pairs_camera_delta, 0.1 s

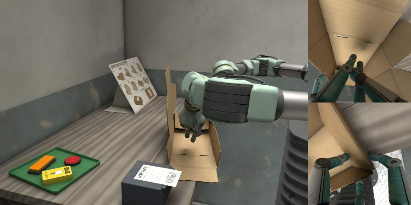R 239 89 1140, -22 93 31, 91 8 40, 56, tips 0 -36 146, 31 18 146, -31 18 146. L 129 130 951, -1 77 64, -81 37 -46, 28, tips 0 -33 130, 11 -11 155, -15 -8 156. Base. Camera 1286, 0 -96 -29

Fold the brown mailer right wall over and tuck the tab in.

R: position x=+0 y=+0 z=+0 rotation rx=+0.0 ry=+0.1 rz=-0.1 grip=-1 thumb thumb_x=+0 thumb_y=+1 thumb_z=+1 index index_x=+0 index_y=+0 index_z=+0 middle middle_x=+0 middle_y=+0 middle_z=+0 | L: position x=+16 y=+5 z=+31 rotation rx=-4.1 ry=-16.4 rz=-13.0 thumb thumb_x=+0 thumb_y=+0 thumb_z=+0 index index_x=+3 index_y=-1 index_z=+0 middle middle_x=+0 middle_y=+0 middle_z=+0 | base forward=+0 left=+0 turn_left=+0.0
